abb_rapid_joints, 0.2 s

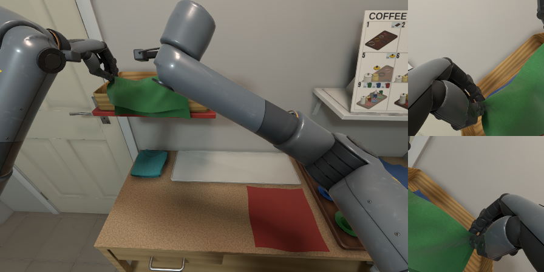R joints 81 19 -47 93 26 -86 57, 631 131 496, 41 11 -91, 87 25 42, 0, tips 17 47 120, 25 59 125, 6 57 122, -14 43 56. L joints 35 59 6 116 53 -80 23, 615 330 498, 44 -6 -90, -89 13 -44, 0, tips 19 -41 121, 24 -53 123, 6 -41 121, -14 -42 56. Torso joints 666. Base. Head 6 38. Camera 136 9 673, 78 8 -62, 10 -99 0
T_ROB_R: MoveAbsJ [81.0,18.7,-46.7,93.2,26.4,-86.4,57.5], vmax, fine, tool0;
T_ROB_R: g_MoveTo 0.0;
T_ROB_R: Set_thumb [16.9,47.5,120.3];
T_ROB_R: Set_index [24.6,59.3,124.6];
T_ROB_R: Set_middle [5.6,57.0,122.2];
T_ROB_R: Set_ring [-13.5,42.5,56.1];
T_ROB_L: MoveAbsJ [34.8,58.7,6.3,116.5,53.4,-80.0,22.8], vmax, fine, tool0;
T_ROB_L: g_MoveTo 0.0;
T_ROB_L: Set_thumb [19.2,-40.5,120.7];
T_ROB_L: Set_index [24.0,-52.8,123.4];
T_ROB_L: Set_middle [5.6,-41.1,121.2];
T_ROB_L: Set_ring [-13.5,-42.5,56.3];
Set_torso [665.9];
Set_base [0.0,0.0,0.0];
Set_head [5.9,38.1];

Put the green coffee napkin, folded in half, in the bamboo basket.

T_ROB_R: MoveAbsJ [81.9,18.0,-46.4,87.9,28.0,-83.6,55.4], vmax, fine, tool0;
T_ROB_R: Set_thumb [20.6,68.5,109.1];
T_ROB_R: Set_index [23.7,42.1,117.6];
T_ROB_R: Set_middle [5.6,48.5,118.1];
T_ROB_R: Set_ring [-13.4,42.2,56.8];
T_ROB_L: MoveAbsJ [38.6,58.4,2.0,111.8,52.7,-78.8,21.9], vmax, fine, tool0;
T_ROB_L: Set_thumb [20.8,-62.2,110.1];
T_ROB_L: Set_index [23.1,-41.5,117.9];
T_ROB_L: Set_middle [5.6,-33.3,116.0];
T_ROB_L: Set_ring [-13.4,-42.5,56.2];
